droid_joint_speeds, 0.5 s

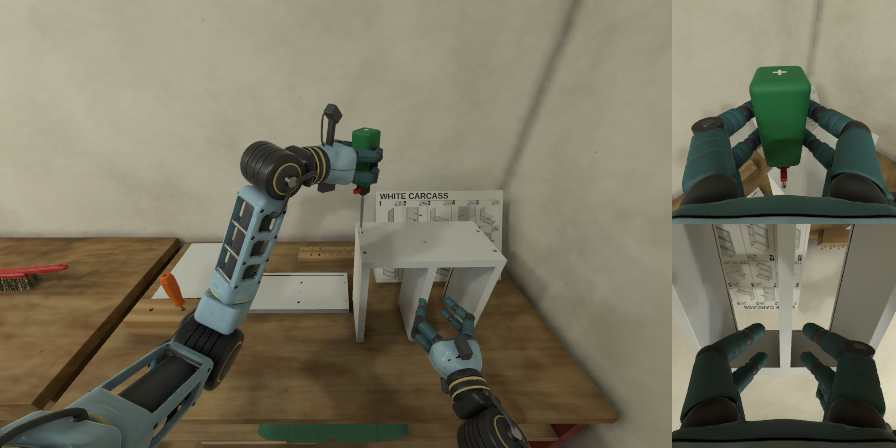R joints 3 28 -39 118 -45 -28 -24, 528 -59 188, 94 35 2, -35 94 -1, 38, tips 19 -27 131, 19 27 131, -19 27 131, -19 -27 131. L joints 48 14 -12 112 -150 73 -85, 620 126 462, 90 -41 -17, -42 -91 -2, 34, tips 20 22 129, 19 -29 131, -19 -27 131, -19 23 129. Torso joints 748. Base. Head 18 33. Camera 132 27 629, 79 27 -55, 32 -95 0

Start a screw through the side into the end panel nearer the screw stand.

[-0.01, 0.00, 0.00, 0.01, -0.01, 0.00, 0.00, 0.66, 0.000, 0.000, 0.000, 0.000, 0.000, 0.000, 0.000, 0.000, 0.000, 0.000, 0.000, 0.000, -0.01, 0.01, 0.00, 0.02, 0.00, 0.01, 0.01, 0.83, 0.000, 0.000, 0.000, 0.000, 0.000, 0.000, 0.000, 0.000, 0.000, 0.000, 0.000, 0.000, 0.001, 0.000, 0.000, 0.000, 0.00, 0.00]
